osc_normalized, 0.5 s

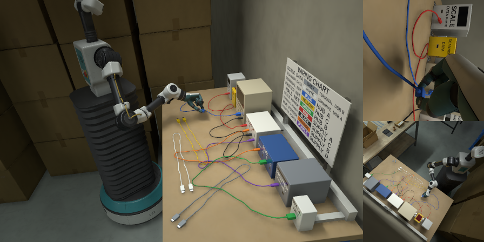R 405 -441 905, 23 -68 -69, 95 31 0, 4, tips 10 33 124, 17 59 125, 7 45 62, -10 42 56, -22 42 51. Base. Camera -354 -1494 1658, 43 73 -53, 83 -56 -10

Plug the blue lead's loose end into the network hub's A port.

[0.444, -0.082, 0.087, -0.001, 0.013, 0.725, 1.00, 0.006, 0.085, -0.052, 0.021, -0.085, -0.055, 0.000, 0.000, 0.000, 0.000, 0.000, 0.000, 0.000, 0.000, 0.000, 0.000, 0.000, 0.000]
